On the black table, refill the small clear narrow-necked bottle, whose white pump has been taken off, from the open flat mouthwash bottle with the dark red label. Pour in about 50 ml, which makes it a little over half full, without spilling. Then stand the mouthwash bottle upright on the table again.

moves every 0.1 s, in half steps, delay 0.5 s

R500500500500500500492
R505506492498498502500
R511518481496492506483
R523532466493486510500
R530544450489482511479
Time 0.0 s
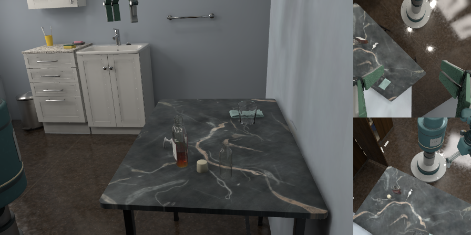C521 R444521583500600500441500580164e317387506

R539556437487476513500
R546564427483472515492
R550570420479470516500
R550572418475468516491
R550570418475468512500
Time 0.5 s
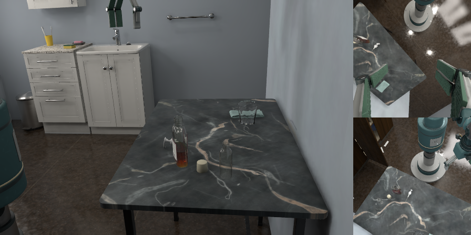C521 R448528576494600495433500574138e325387510

R550570418473468510492
R552570418473470510500
R554572420471470508492
R552570420471468506500
R554568422471468506492
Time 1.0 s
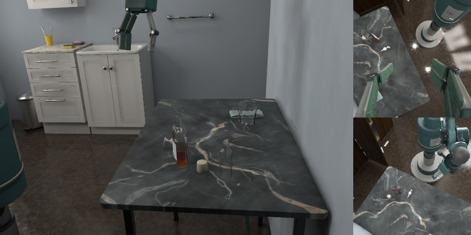C521 R462548554484596476414499551121e351392520

R556570420472468504500
R552572420472466502500
R546570419472466500500
R544570419472468498500
R536564424476470496500
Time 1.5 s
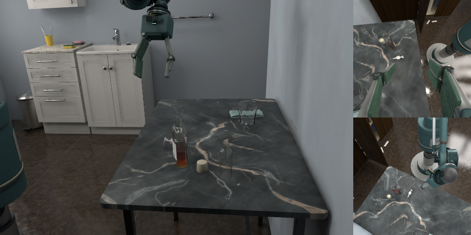C521 R476568531487586450403499524096e377402528

R525554434478472496500
R514540449482478497500
R511530467488486497500
R506516480494492498500
hold
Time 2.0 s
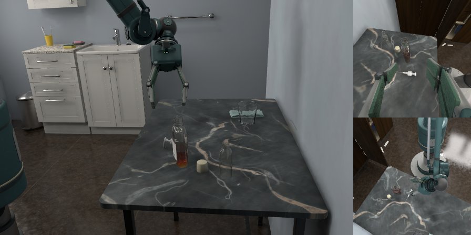C521 R489588508504571430400500494096e398415532

hold
R500500500
R500500498500500500497
R500504494
R501512486
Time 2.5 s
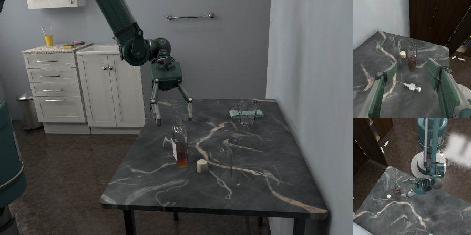C521 R491595500514564425402500481096e406420533

R506524472500498500500
R509534461500498500488
R510542453500498500500
R510546445500498500487
R510546447
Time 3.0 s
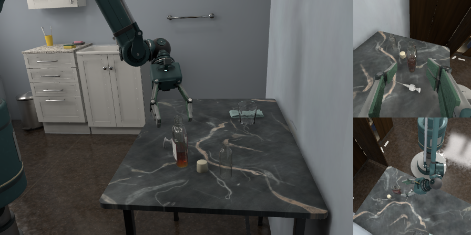C521 R491596498514564425402500481093e407421533

R510540453502498500493
R507530464
R506520476
R503512488
hold
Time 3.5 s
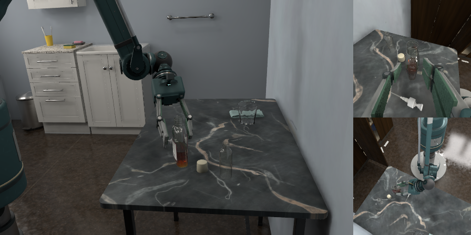C521 R494608484516564425402500479068e417429527

hold
R500500500500500500467
R500500500
hold
hold
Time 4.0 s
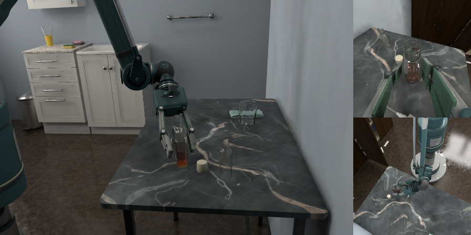C521 R495613478517564425402500479062e422433524

hold
hold
hold
hold
hold
hold
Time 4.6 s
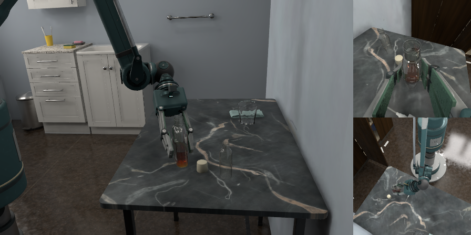C521 R495613478517564425402500479040e422433524

R502486500
R502470500502500500500
R504452500508502503500
R510444501514502503500
R514450501522502504500
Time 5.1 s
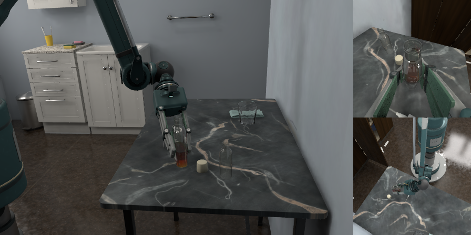C521 R495613478517564425402500479040e422433524

R520464500528502502500
R522478500532502502500
R524488502534502505500
R526494500536502503500
R528496500538502503500
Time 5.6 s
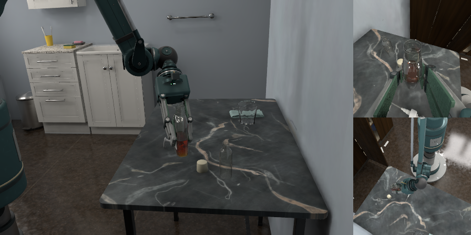C521 R497601479512573433402499481040e409421518

R528498500538502503500
R532502500536502503500
R532504500536502503500
R532504502538504503500
R534506501538504503500
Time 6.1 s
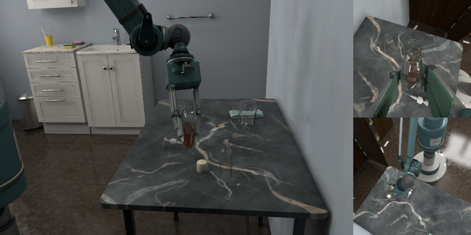C521 R504597479505591459401499485040e401414507

R534508501538502503500
R536510501538502503500
R536510503538504503500
R534510503536504503500
R532508500534504501500
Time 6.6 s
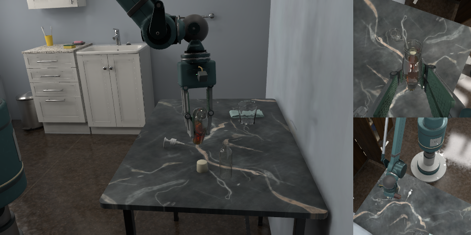C521 R513598479500600492401499488040e403416496

R528508500530502500500
R522508500524502500500
R518506501518502501500
R510504499512502501500
R506502500
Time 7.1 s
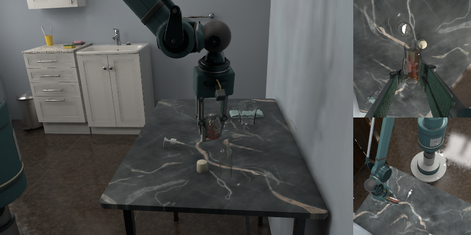C521 R522601480497597526400499491040e412424484

hold
R500500500
hold
R500498500502500500500
R500498500504500500500
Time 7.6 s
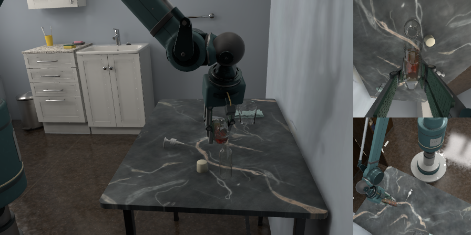C521 R526602480497592540400500492040e417430479

R500498500506500500500
R500498500508500501500
R500498500510500501500
R500496502514500501500
R500494502516500501500
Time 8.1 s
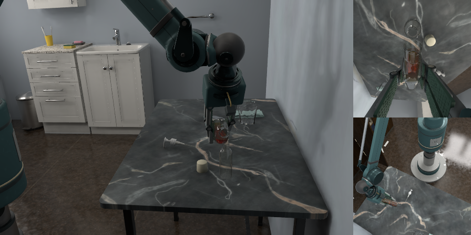C521 R526602480497591541400500492040e417430478

R502494500514500501500
R500496500512500501500
R500494500510500501500
R500494500510500501500
R500494500508500503500
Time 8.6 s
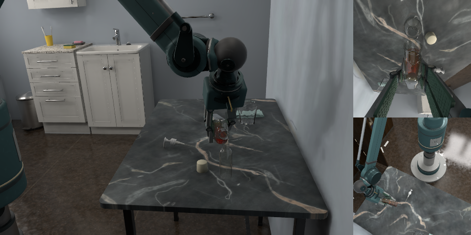C521 R526601480496587550400500492040e419433475

R500494500508500501500
R500494500506500500500
R500496500504500500500
hold
R500498500502500500500
